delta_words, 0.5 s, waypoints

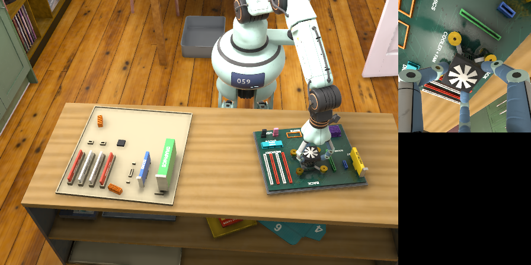R 340 1084 879, 0 100 -1, 8 -1 -100, 63, tips 0 -38 146, 35 20 146, -35 20 146. Base. Camera 1176, -3 74 67, 100 4 0

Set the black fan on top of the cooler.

R down 2 open 13t500493500i505503500m494503500
